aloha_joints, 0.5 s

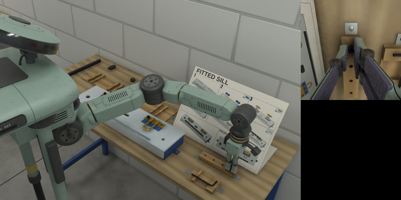R joints 15 103 94 65 77 92 3, 657 -469 43, 0 0 -100, -99 -13 0, 10. Torso joints 619. Base. Camera -156 -898 976, 54 60 -59, 75 -67 1
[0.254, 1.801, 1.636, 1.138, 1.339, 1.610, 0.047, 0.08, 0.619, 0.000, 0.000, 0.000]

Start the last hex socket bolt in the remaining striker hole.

[0.212, 1.877, 1.625, 1.181, 1.287, 1.618, -0.046, 0.00, 0.618, 0.000, 0.000, 0.000]
